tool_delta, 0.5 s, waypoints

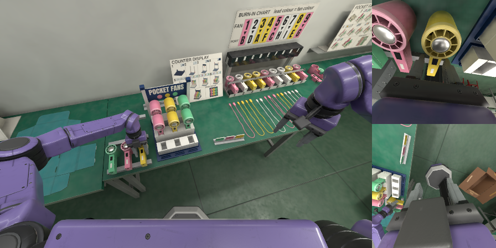R 330 388 235, 0 100 0, 71 0 -71, 64. L -235 703 315, 9 94 -33, 97 0 26, 46. Base. Head 0 54. Camera 761, 0 81 58, 100 0 0

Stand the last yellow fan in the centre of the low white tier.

R500500500500500500500 L507500518500500500500 B499500500
